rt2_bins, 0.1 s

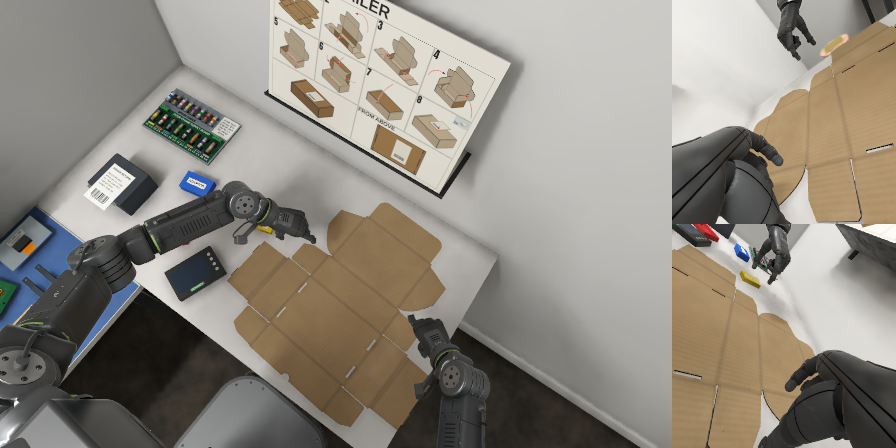R 545 -184 83, 6 10 -99, 53 84 12, 48, tips 12 -4 103, 13 76 102, 5 37 62, -8 34 56, -18 33 50. L 558 180 84, 6 -11 -99, -46 88 -12, 47, tips 13 2 104, 13 -79 103, 5 -37 63, -9 -34 56, -18 -33 50. Base. Camera 325 -120 1112, 29 23 -93, 61 -79 0

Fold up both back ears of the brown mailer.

0 128 128 126 128 128 128 156 128 128 128 128 125 127 128 128 128 128 128 128 128 128 128 128 128 126 128 128 128 158 128 126 125 128 130 127 128 128 128 128 128 128 128 128 128 128 128 128
